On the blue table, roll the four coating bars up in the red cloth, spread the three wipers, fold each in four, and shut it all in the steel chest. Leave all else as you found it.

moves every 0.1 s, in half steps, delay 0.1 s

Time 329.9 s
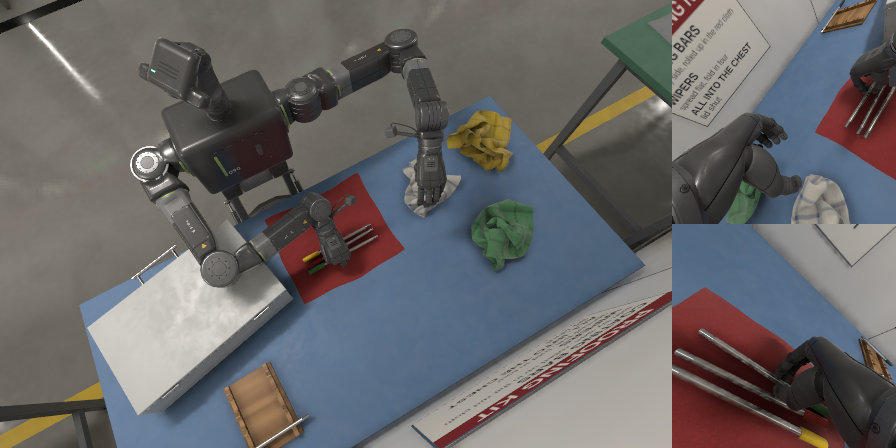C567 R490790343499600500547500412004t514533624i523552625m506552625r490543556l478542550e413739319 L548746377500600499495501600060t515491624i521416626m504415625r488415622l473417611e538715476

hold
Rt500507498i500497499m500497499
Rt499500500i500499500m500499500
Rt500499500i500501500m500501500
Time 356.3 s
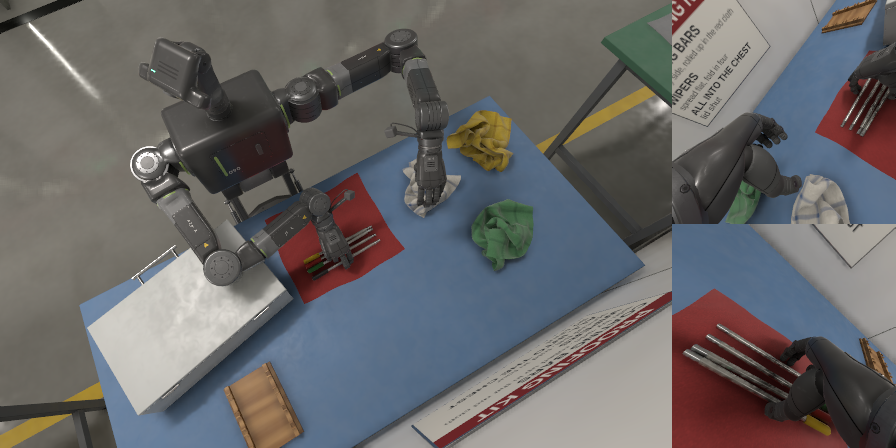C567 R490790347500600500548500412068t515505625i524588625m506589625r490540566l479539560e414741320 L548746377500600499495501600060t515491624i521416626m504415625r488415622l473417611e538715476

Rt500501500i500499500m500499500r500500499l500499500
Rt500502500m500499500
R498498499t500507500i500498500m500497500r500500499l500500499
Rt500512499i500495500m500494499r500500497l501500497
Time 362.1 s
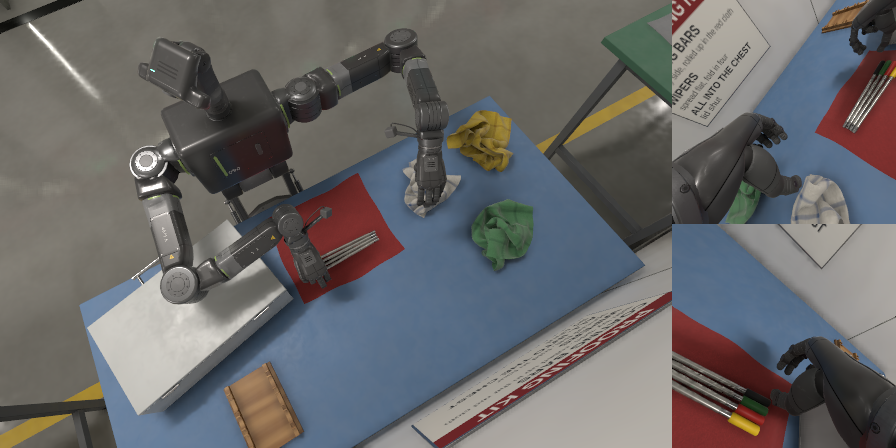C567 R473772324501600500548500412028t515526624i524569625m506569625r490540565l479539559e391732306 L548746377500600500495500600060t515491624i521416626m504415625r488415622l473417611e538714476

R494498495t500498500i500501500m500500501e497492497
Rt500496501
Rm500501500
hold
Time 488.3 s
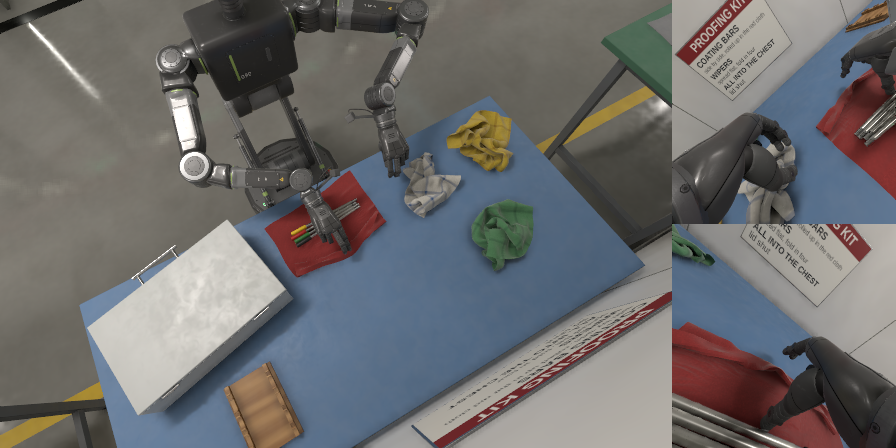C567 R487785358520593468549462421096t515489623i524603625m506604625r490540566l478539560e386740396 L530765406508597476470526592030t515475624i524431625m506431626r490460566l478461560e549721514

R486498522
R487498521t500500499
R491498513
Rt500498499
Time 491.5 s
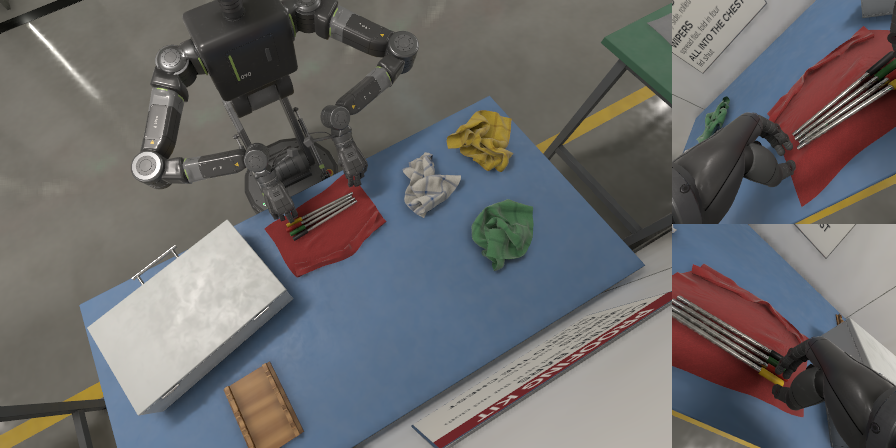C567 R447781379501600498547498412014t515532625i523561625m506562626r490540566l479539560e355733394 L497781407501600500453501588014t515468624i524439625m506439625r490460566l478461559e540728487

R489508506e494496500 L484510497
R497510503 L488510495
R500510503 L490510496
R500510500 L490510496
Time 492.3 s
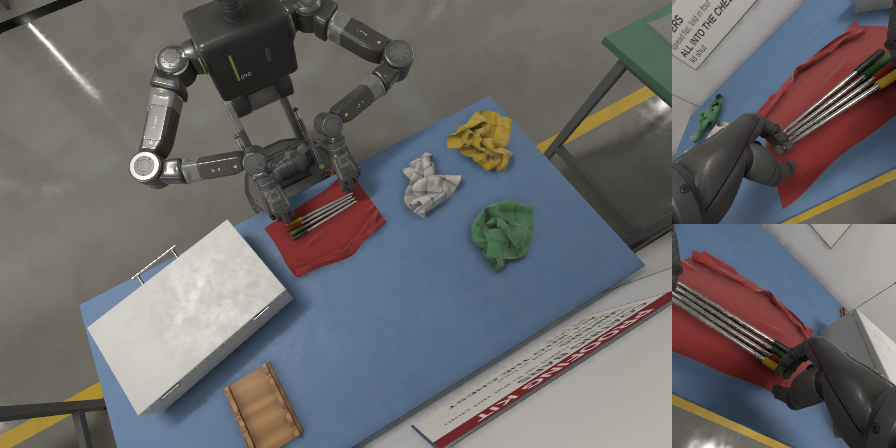C567 R446786380500600500547500412014t515532625i523561625m506562626r490540566l479539560e354735394 L492786404500600500453500588014t515468624i524439625m506439625r490460566l478461559e536731482

R500514503 L497514500
R499516502 L499514502
R500514500 L499514502
R504508495 L500508503
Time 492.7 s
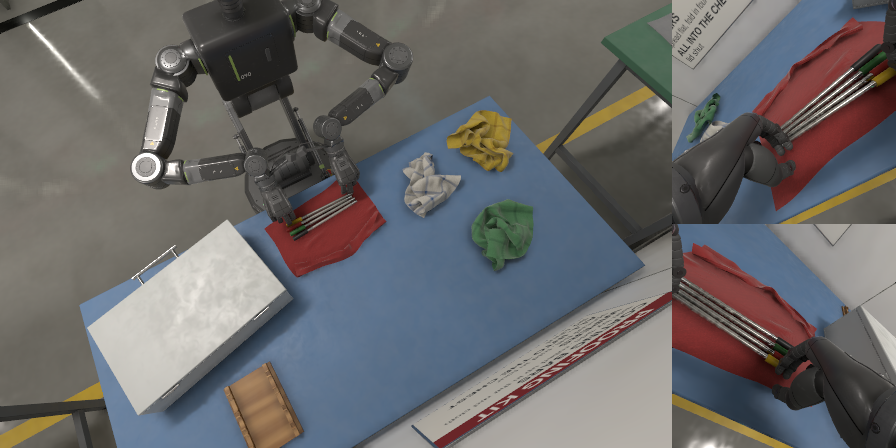C567 R446789380500600500547500412014t515532625i523561625m506561625r490540566l479539560e354736394 L491789404500600500453500588014t515468624i524439625m506439625r490460566l478461559e536733482

R506502490
R507500485
R509500484
R510500482
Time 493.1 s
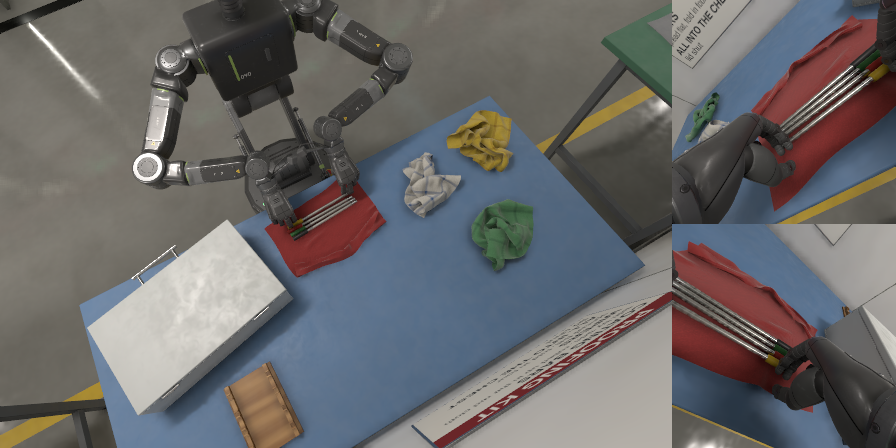C567 R447789377500600500547499412014t515532625i523561625m506560625r490540566l479539560e356736394 L491789404500600500453500588014t515468624i524439625m506439625r490460566l478461559e536733482

R509500484
R509500484m500502501
R507500485m500503501 L499498502
R505502491i501502501 L499500502
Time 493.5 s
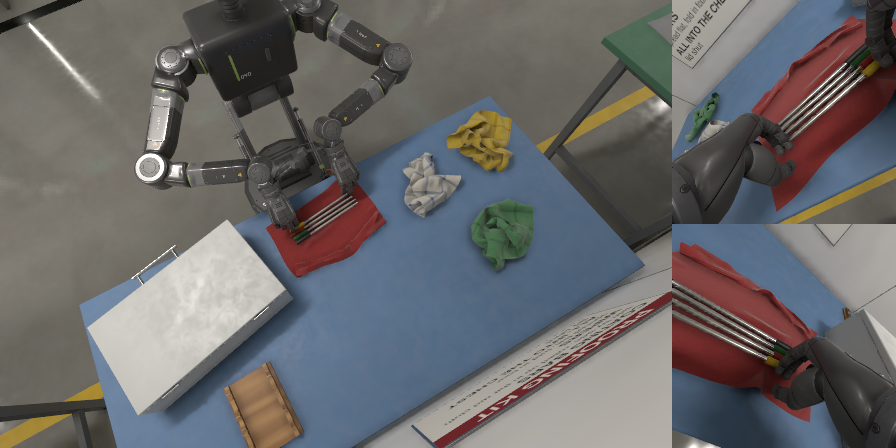C567 R449789373500600500547500412013t515532625i523560625m506560625r490540566l479539560e358736394 L492789404500600500453500588014t515468624i524439625m506439625r490460566l478461560e536733482

R501504498 L499504502
R500508503 L500504500
Ri500501500 L499504502
R500508503m500503501 L499504502
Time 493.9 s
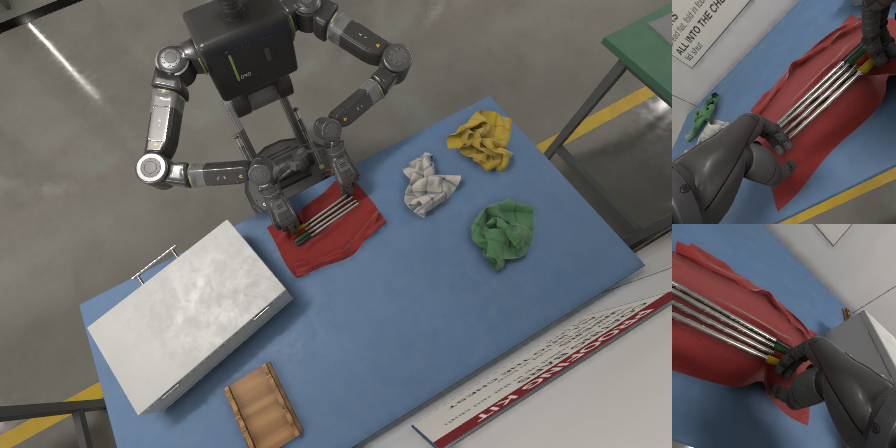C567 R449790373500600499547499412014t515532625i524561626m506561625r490540566l479539560e358737394 L491790404501600500453500588014t515468624i524439625m506440625r490460566l478461559e536733482

Lm500499501
Ri500501500
L502500501m501498501
Rm501504502
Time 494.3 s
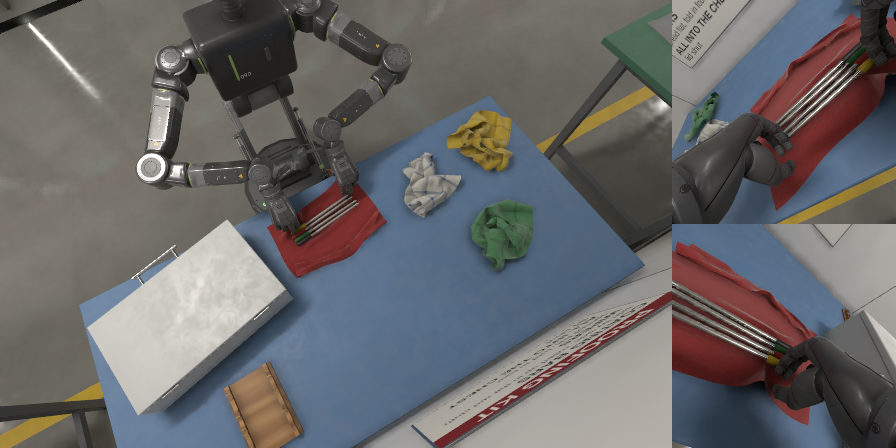C567 R450790373501600499547499412014t515532625i524561625m506560625r490540566l479539560e358737394 L491790404501600500453500588014t515468624i524439625m506439625r490460566l478461559e536734482

R496506505 L500500503
R494506510 L499500504
R493506515 L496500507
R491506516 L495500509
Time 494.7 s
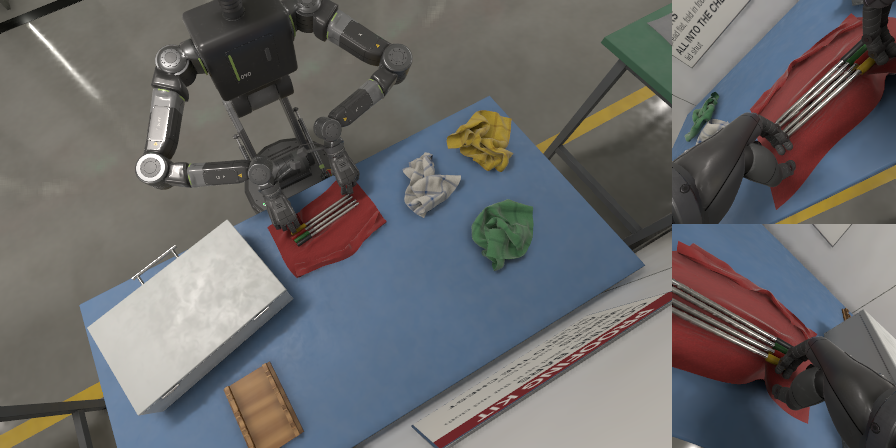C567 R449790374501600499547499412015t515532625i524562625m507563626r490540566l479539560e357737394 L491790405501600500453500588014t515468624i524439625m507438625r490460566l478461560e536734482

R491506516i500499500e497496500 L495500509m499499500
R491504516 L495500509
R491502516m499500500 L495500509
R491502516m500499500 L495500509
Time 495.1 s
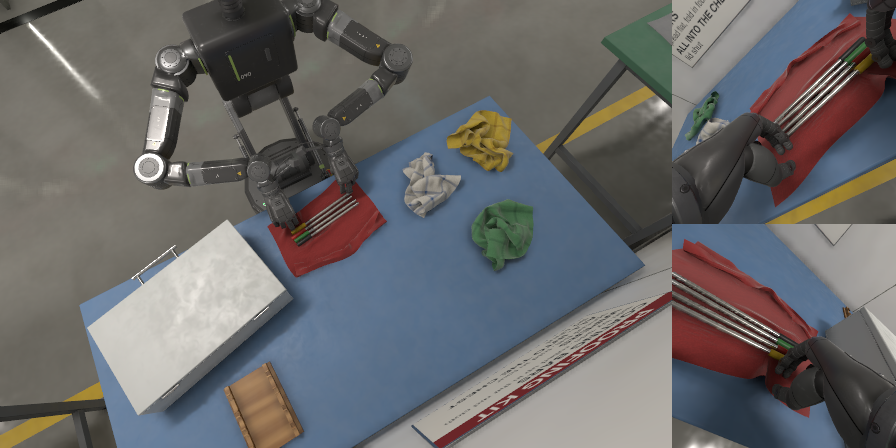C567 R448790376500600499547499412015t515532625i524561625m507564626r490540566l479539560e356737394 L490790406500600500453500588015t515468624i524438625m506437625r490460566l478461560e536734483

R491502516t499500500 L495500509m500501500e503492500
R491502516m500498500 L495500509e503492500
R491502516 L495500509i500501500e502500501
R491502516 L495500509e502504504
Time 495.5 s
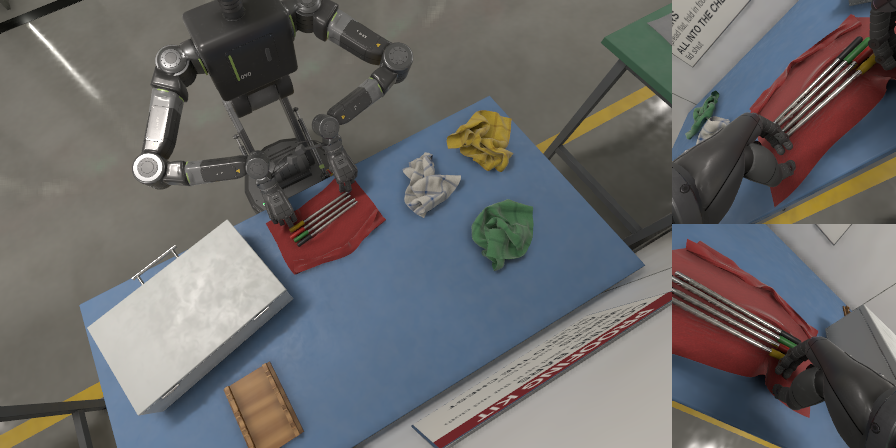C567 R446790379500600499547499412014t515533624i524561625m507563626r490540566l479539560e355737395 L490790408500600500453500588015t515468624i524438625m506438626r490460566l478461560e536733483

R491502516m500498499 L495500509m500501500
R490502515 L495500509
R490502515t500499500m500498499 L495500509
R490500515 L495500509m501501500
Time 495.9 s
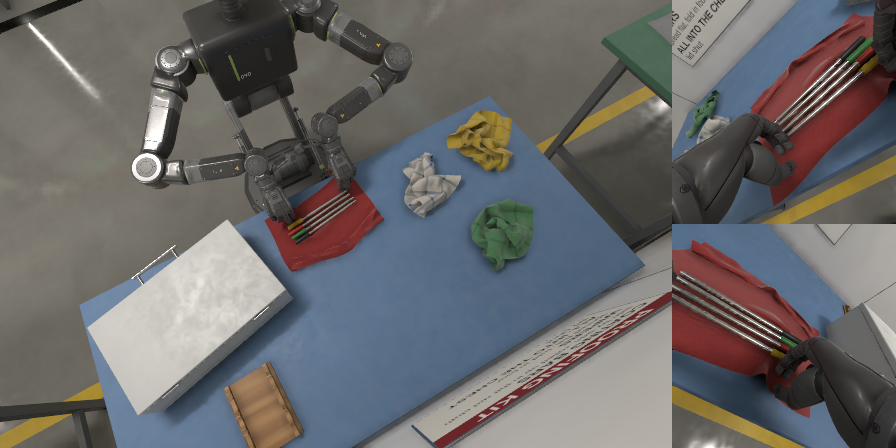C567 R445790382500600499547499412013t515533624i524562626m507561625r490540566l479539560e353737395 L489790409501600500453500588014t515468624i524439625m506438626r490460566l478461560e536733483

R491500516 L495500509
R491500516m500501500 L494500510
R491500516 L494500510
R491500516t501498500 L495500509
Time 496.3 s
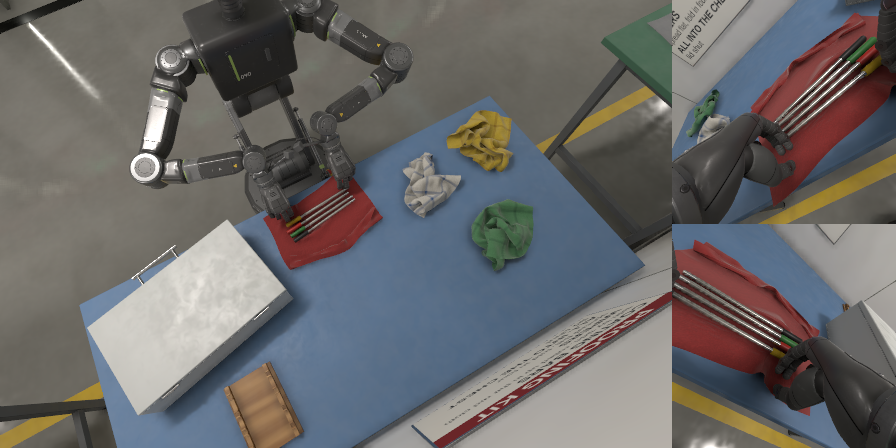C567 R443790384500600499547499412014t515533624i524562626m507562625r490540566l479539560e352737395 L488790410500600500453500588014t515468624i524439625m507439626r490460566l478461560e537734484

R493500515 L495500509
R493500515i499499499 L495500509m499500499
R493500515 L495500509
R493500515 L495500509
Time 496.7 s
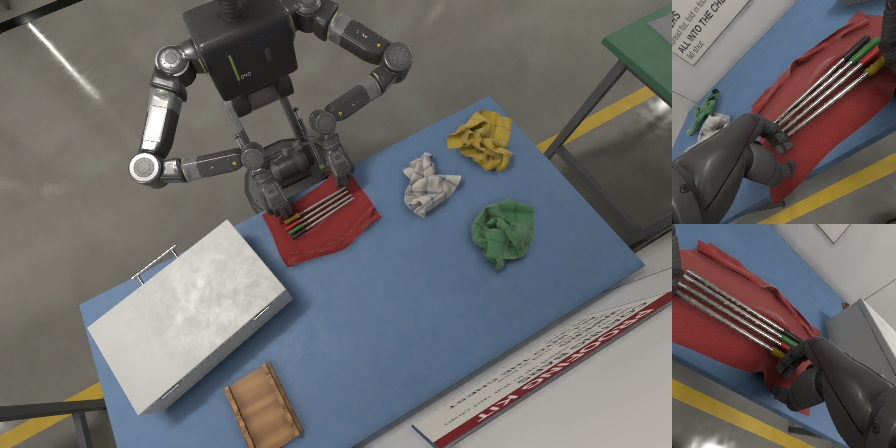C567 R442790387500600500547500412014t516532624i523561625m507562625r490540566l479539560e351738396 L487790412501600500453500588014t515468624i524439625m506439625r490460566l478461560e537734484

R494500510t500502500i500499500m500499500 L496500507
R496500507t500506499i500497500m500497499r500500498l500500498 L498500506i499501500m500500501
Rt500509497i500495499m499495498r500500497l501500497
Rt500508498r500500497
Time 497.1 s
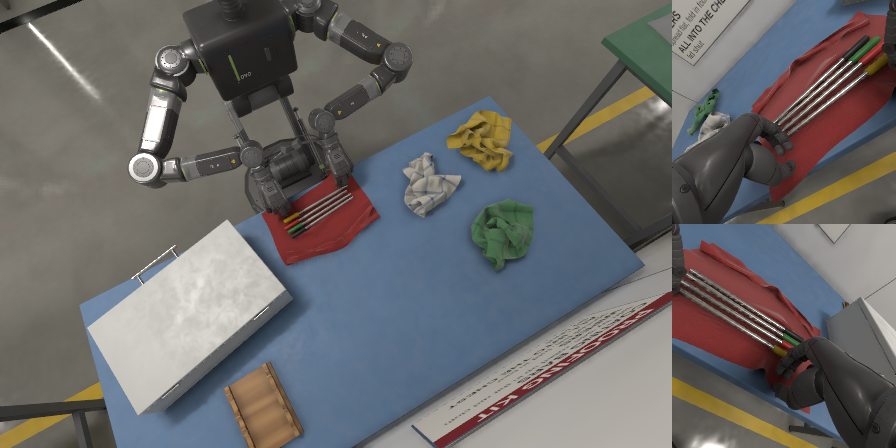C567 R441791388500600500547499412006t516538623i523559625m506559624r490540564l479539558e351738396 L487790413501600500453500588014t515468624i523439626m506439625r490460566l478461559e537734484

Rt500502499i500497499r500500497l501501497
Rt499491503i500504501m501504502r500500502l500500502
R499498504i500505501r500500502l500500503
R498498506i500505502 L499500504i501500500
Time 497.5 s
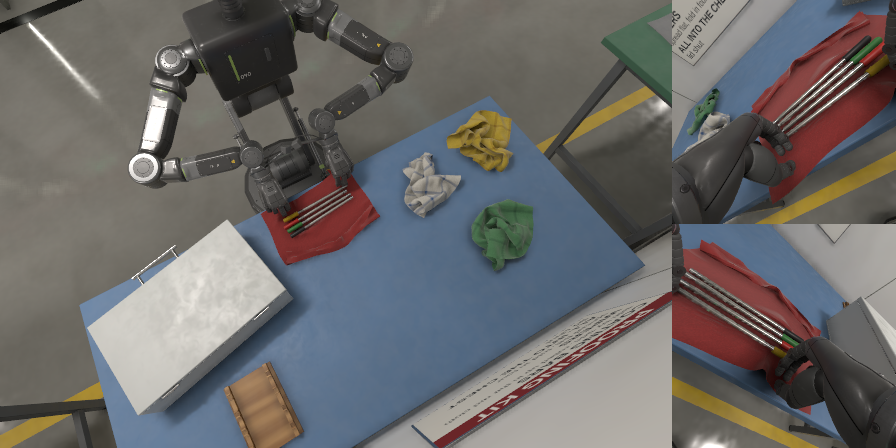C567 R441791388500600500547500412009t515536623i523560625m506560625r490540565l479539558e351738396 L487790413501600500453500588014t515468624i523439626m506439626r490460566l478461560e537734484

R495500509i501504501r500500502
R494500510t500496501 L498500506
R495502512t500497500r500500501 L496500505i500500499
R495502512t500499500 L496500505
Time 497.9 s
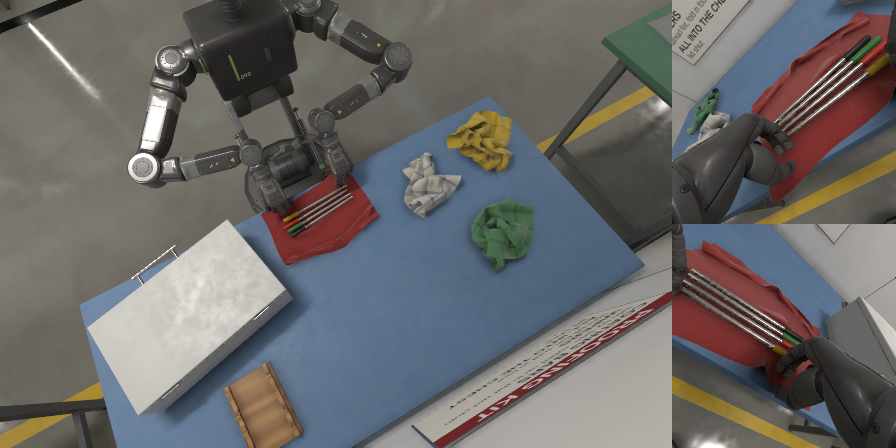C567 R440790390500600499547499412016t515532624i524564626m507561625r490540566l479539559e350738396 L487790413501600500453500588014t515468624i524438625m506439626r490460566l478461560e537734484

R494502513i500499500 L496500505
R494502513i500497500 L498500506m500499500
R494502513t500501500 L498500506i500500501
R494502513i499496499 L498500506
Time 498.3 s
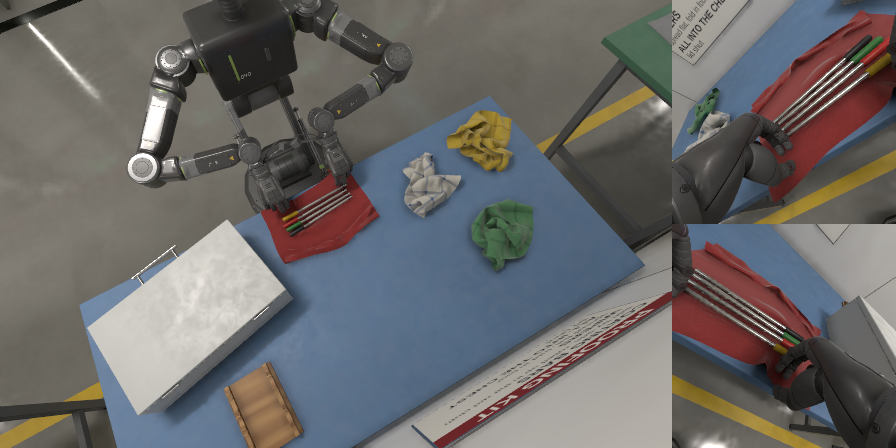C567 R439790392501600499547499412016t515532624i525565626m507561625r490540566l479539559e349739396 L486790414501600500453500588014t515467624i524439625m506438625r490460566l478461560e537734484

R494502513i499496499 L498500506t500499500i500499500m500501500
R494502510i499495499 L498500506t500494499i499501499m500504499r500499499l501500499
R495502509 L496500505r500500497l501500497
R496502507e501494498 Lt500497499i500501500
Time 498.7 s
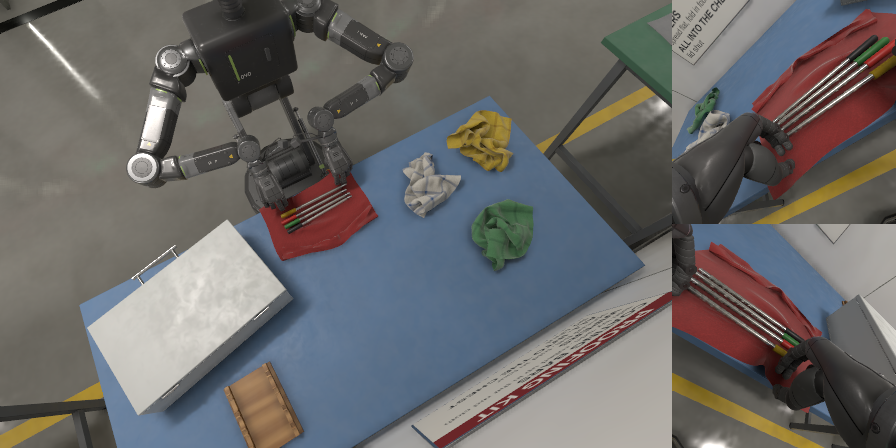C567 R438790393500600499547499412014t515532624i524561626m507561625r490540566l479539559e349739397 L486791414500600500453500588008t515463623i523439625m506441625r490460564l479461558e537735485

Lr500500497l500500497
Lt500502500l500499498
Lt500502501m500499500l500499499
Ri499498499 Lt500502501i500499500l500500501
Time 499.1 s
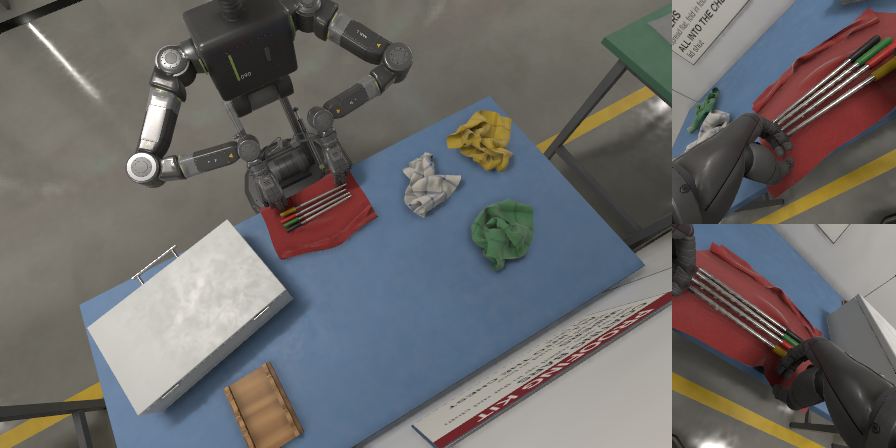C567 R438790394500600499547499412014t515532624i524561626m507561625r490540566l479539559e349738396 L486791415500600500453500588008t515464623i523440625m506442624r490460562l479460555e537735484

L500498503t500502501r500500501
R499492504 L500490503r500500502
R499484504t500497500i500502500m500503500 L500482503498500499500m500499501l500500501
R499482504491500495500t500492500i501510500m500509500 L498482506491500495500t500504501i500497501m500497501l500500501
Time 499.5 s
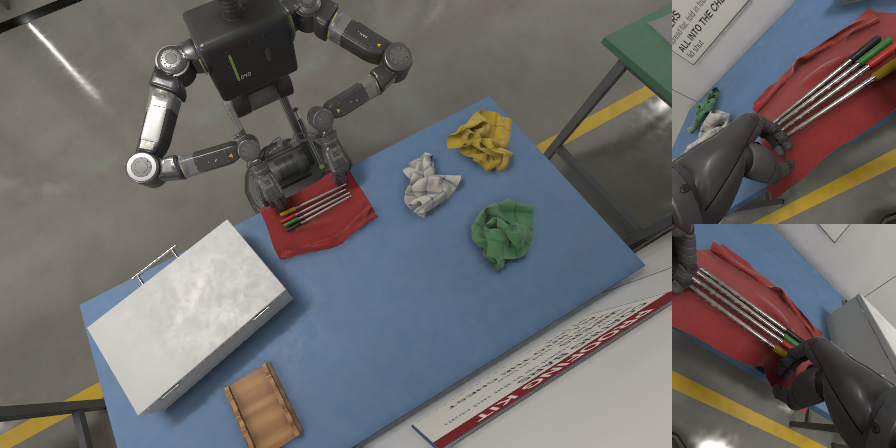C567 R438789394500600500547500412014t515532624i523560625m507562625r490540566l479539559e349738396 L486789415501600500453500588011t515465624i523439625m506441625r490460563l479461557e537734485

R496490505484500491500t500490500i501511501m500510500 L494492510484500491500t500508501i500493501m500492501r500500502l500500502
R495498509478500489500t500493500 L493500515478500489500t500511500i500491500m500489500e500510506
R496500507478500489500i500504500m500502500 L493500515478500489500r500500502l500500502e500510506
R498500509478500489500 L494500513478500489500e499514504
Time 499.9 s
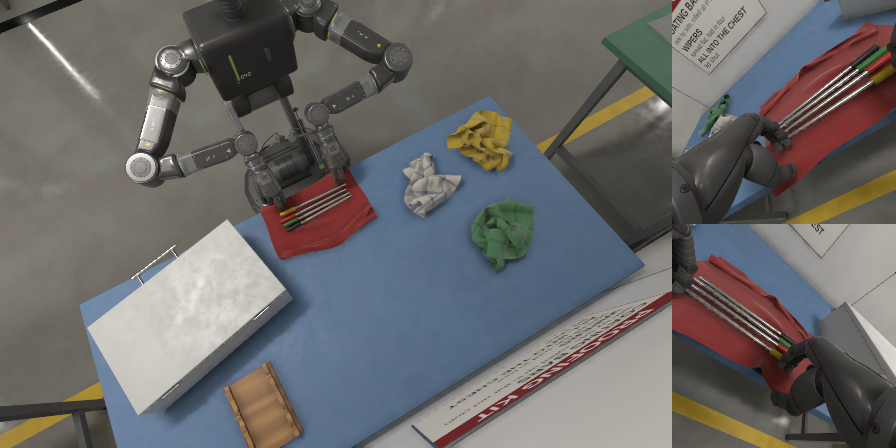C567 R438788395507599486546485413033t515523624i524571626m507571625r490540566l479539559e347740397 L485788416508599487453515587030t515475625i523430625m506430625r490460565l478461559e537736486

R496500507478500489500 L494500513478500489500t500502500
R495502509478500489500 L493500515478500489500l501500500
R496500507479500487500 L491500513479500487500
R496500510479500487500 L491502513479500487500
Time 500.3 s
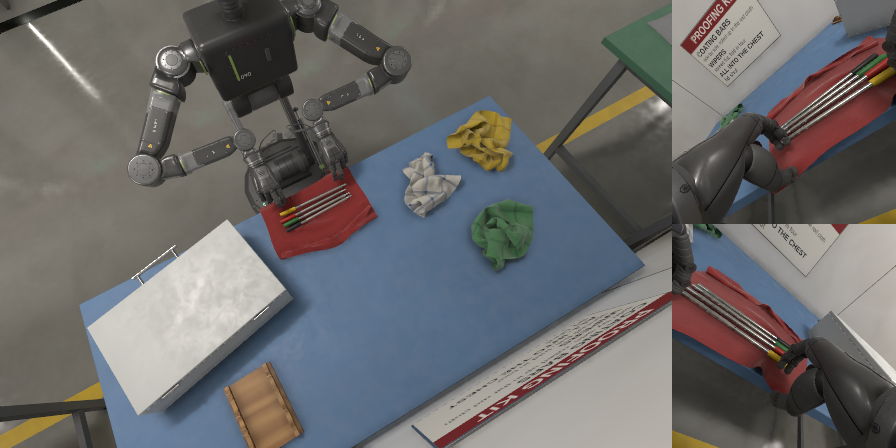C567 R437789395515595472544468416034t515522624i524572625m507571625r490540566l479539559e346744399 L484788418515595472455532583033t515477625i523429625m506429625r490460566l479461559e536740486

R496500510478500489500 L494500513478500489500
R498500509478500489500e499516507 L494500513478500489500
R498500509478500489500 L494502513478502489500
R496500507478500489500 L494502513479500487500e491516495
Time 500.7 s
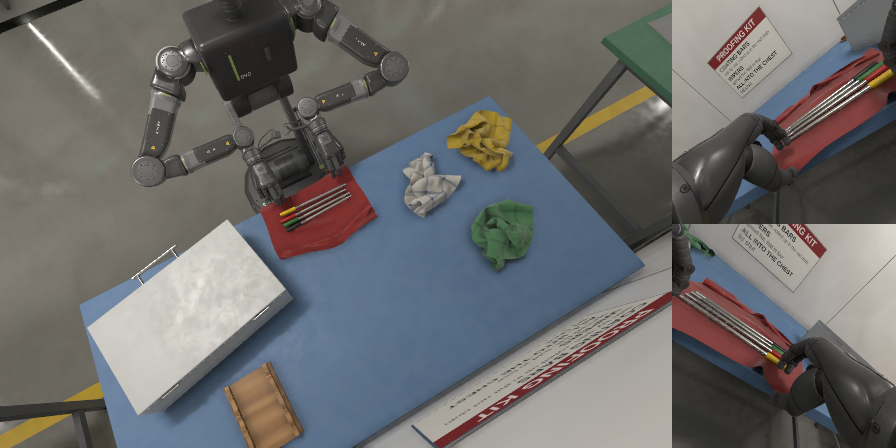C567 R437788396523588457541452423034t515522624i524572625m507571625r490540566l479539559e345748401 L483788420523588457459548577034t515478625i523429625m506429625r490460566l479461559e535744487

R496502507479500490500 L494502513481500489500
R497502503487500494500 L495500509487500494500
R499500502
hold
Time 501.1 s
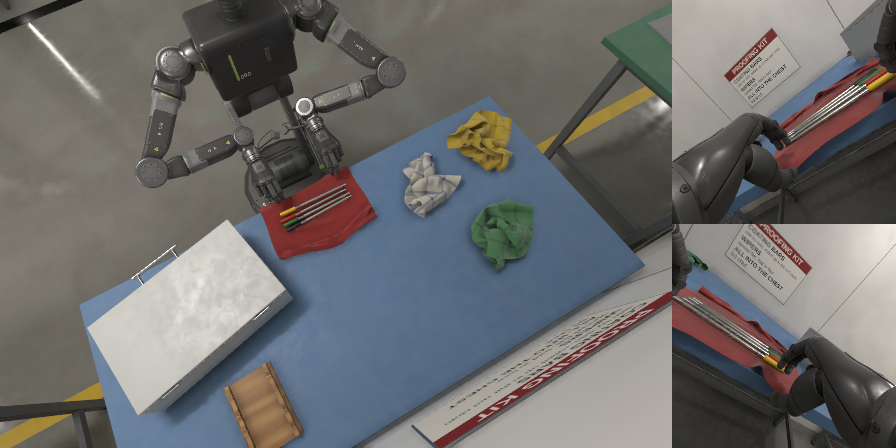C567 R436789397527582449538443428034t515522624i524572625m507571625r490540566l479539559e345751403 L482789421527582449461558572034t515478625i523429625m506429625r490460566l479461559e533747486

hold
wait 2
R503500500 L503500500
hold
hold
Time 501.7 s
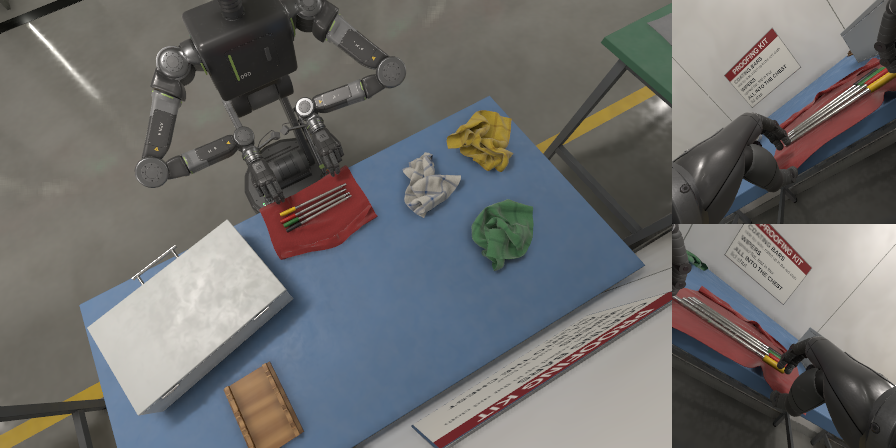C567 R437789396527582449538443428034t515522624i524572625m507571625r490540566l479539559e345751402 L482789421527582449461557572034t515478625i523429625m506429625r490460566l479461559e534746486

hold
R498506499495500496500t500497500i500502500m500503500 L502506501495500496500t500503500i500497500m500497500
R497512500490500494500t500496500i500504500m500504500 L502512501490500494500t500504500i500496500m500496500
R496516499485500493500i500503500 L500516500485500493500
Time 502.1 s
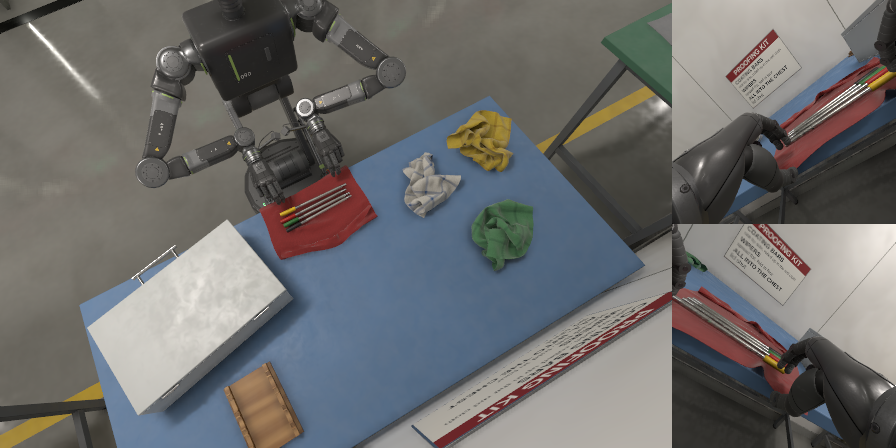C567 R437790396528580447537440430038t515520624i524574625m507574625r490540566l479539559e345752403 L483790421529580447463561570038t515480625i524427625m506426625r490460566l479461559e533748487

R497516500485498493500 L500516500485500493500
R497516500487498491500 L500516500488500492500
R498514499488498492500 L501514498488500492500
R502510494491500495500 L505508494491500495500
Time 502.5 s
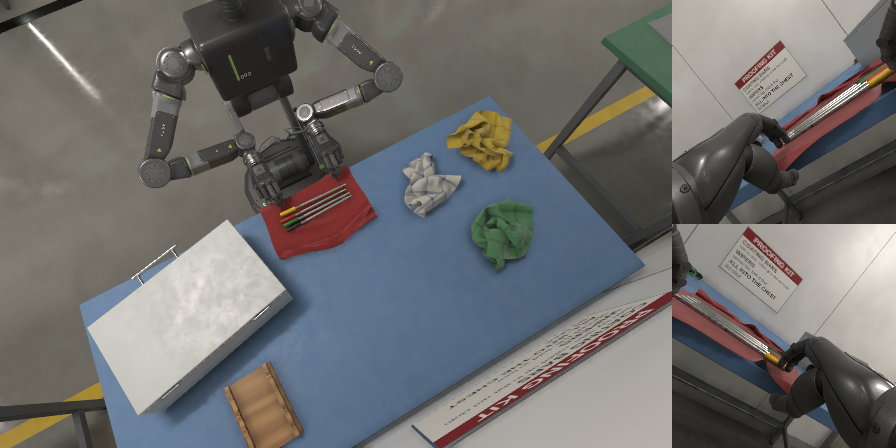C567 R436793395533572439534431436041t515519624i524575625m507575625r490540566l479539559e344755405 L483793420533573440466569564041t515481625i524425625m506425625r490460566l479461559e531752487

R506504487 L508502488494500498500
R509498484498500499500e508494494 L512500484
R510496482498500499500e508492491 L509498484498500499500
L506498490
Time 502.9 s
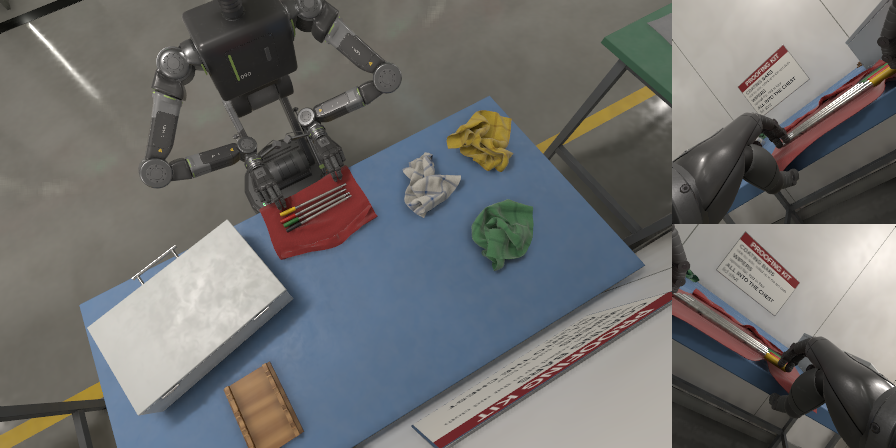C567 R438794392534570438533429438041t515519624i524575625m507575625r490540566l479539559e345755404 L485794417534570438467571562041t515481625i524425625m506425625r490460566l479461559e531752486

R503498497
Rt501501500 Lt501498500
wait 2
R502496501i500499500m500499500 L501496498i500501500m500501500
R502494501t501508499i500497500m499497499r500500499 L501494498t501492499i500502500m500503499r500500499
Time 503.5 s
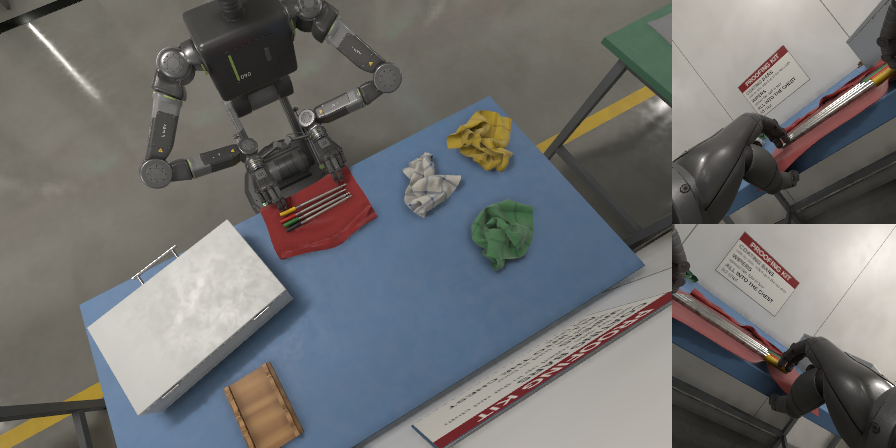C567 R438794392534570438533429438042t515518624i524575625m507575625r490540566l479539559e345755404 L485794417534570438467571562043t515483625i524425625m506425625r490460566l479461559e531751486

R500492503503500503500t501509499r500500498l500500498 L501492498503500503500t501491499i500503500r500500498l500500498
R499492504505500504500i500497500m500497500r500500497 L502492501505500504500m500503500r500500497
R499490502507500504500t500507499m500497500l500500498 L500490503506500505500t501491499m500502500l500500498
R499492502507500504500t500506499i500498500m500497500r500501498 L499490504507500504500t501491499i500502500m500502500r499499498l500500498
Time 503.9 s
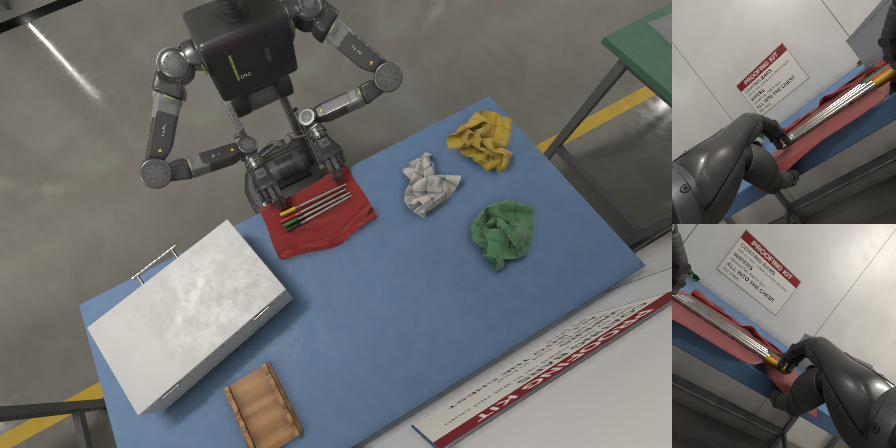C567 R438793393533573439534431436033t515524624i524572625m506572625r490540564l478539558e345754404 L485793417533573439466569564037t515480624i523428625m506428625r491460563l479461558e532750487

R497492503506500502500i500498500m500497500l501500499 L497492503506500502500t500492499i500502500m500502500
R499494504503500503500t500505500i500497500 L497494503504500501500t500493499i500502500m500502500
R499494504t500504500m500498500 L499494504502500501500t500494499i500502500m500502500
R498494506498500499500t500504500i500497500m500498500r500500499 L498494506497500500500t500494499i500502500m500503500
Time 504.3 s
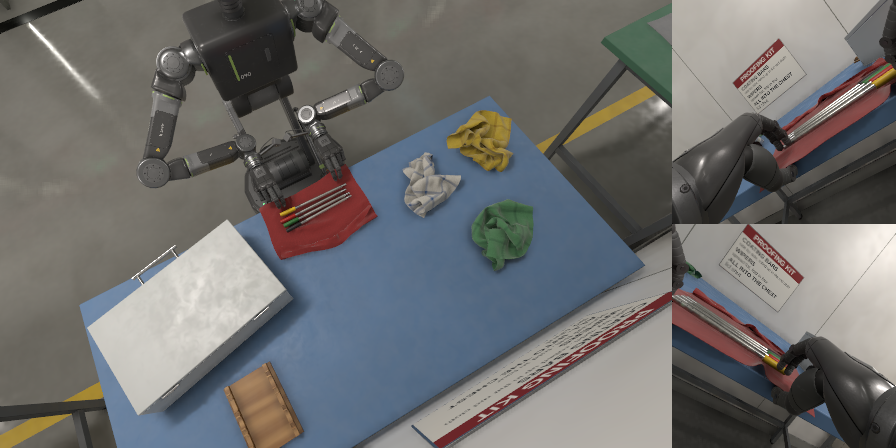C567 R437792393531575442536434434025t515528624i524569625m506568625r490541562l479539557e344753404 L484792418531576443465565567028t515474624i523430625m506431625r490459562l479461556e532750487

R496496507493500496500t500504499i500497499m500497499 L498496506493500496500i500502500
R496498507487500494500t500504499i500497499 L496498507488500492500i500502500m500502500
R498498506t500504499i500497500m500497500 L498498506t500496500i500503500m500502500
R499500504497500497500t500504499m500497500l500501499 L499498504496500499500
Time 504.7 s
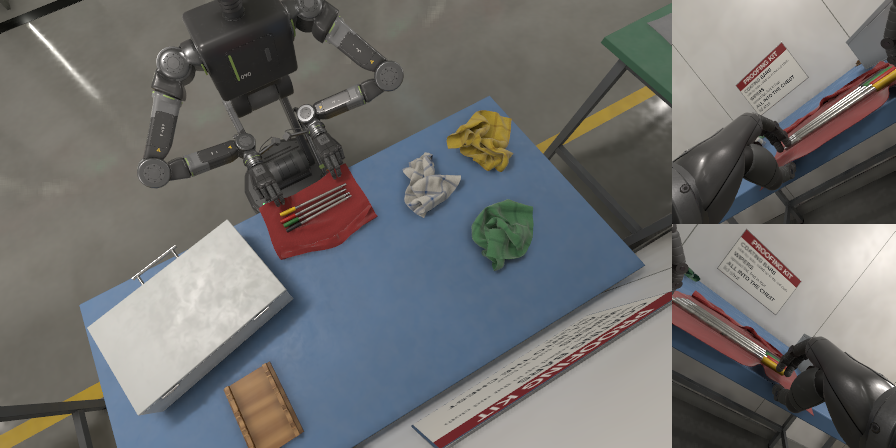C567 R437791394533571438534430437017t515533623i524565624m506565624r490541562l479539556e344754405 L484791419534571438467570563022t515470623i523433625m506434625r490459562l479461556e532751487

Rt499499502i500499501m500498502r500500504l500500503 Lt500496500i500502500m500502500
Ri500497501m500497501 Lt500496499i500502499m500503499
Rt500500501i500496500m500496500 L500498500t500496499i500503500
Rt500504500i500494500m500495500 Lt500496499i500502500m500502500
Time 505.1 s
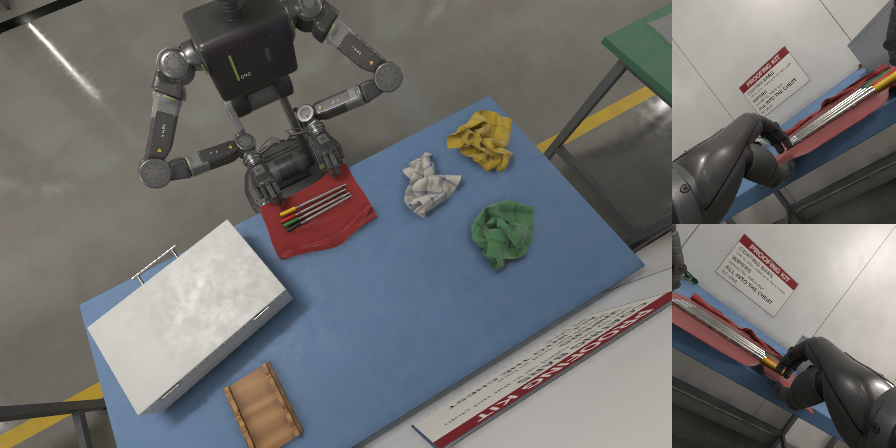C567 R437791394534571438533429438015t515532624i524562626m506562625r490541565l479539559e344755405 L484791419533571438467571562016t515468624i523436624m506437624r490459562l479461556e532751487

R500496500t500505500i500494500m500495500
Rt500499500i500495500m500496500 Lt500496499i500501500m500501500
Rt500499500i500494500m500495500 Lm500502500
Ri500494500m500495500 Li500501500
